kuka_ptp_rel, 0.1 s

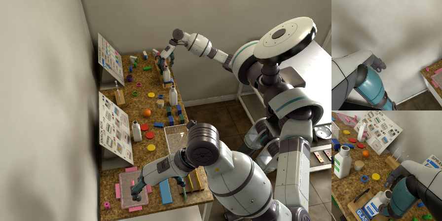R joints -6 46 52 98 79 -89 -45, 397 -731 176, 2 3 -100, 93 38 3, 50, tips 22 22 153, 30 93 155, 5 94 154. L joints 97 60 -37 97 71 -105 25, 664 446 633, 0 0 -100, -100 0 0, 119, tips 21 14 152, 30 -130 154, 6 -130 154. Torso joints 539. Base. Camera 707 831 1398, -12 -67 -73, -98 21 -3

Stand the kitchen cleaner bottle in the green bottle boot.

R: PTP_REL {A1 -0.20, A2 -0.16, A3 0.31, A4 2.28, A5 0.03, A6 -0.54, A7 2.00}
R: GRIP(50.8)
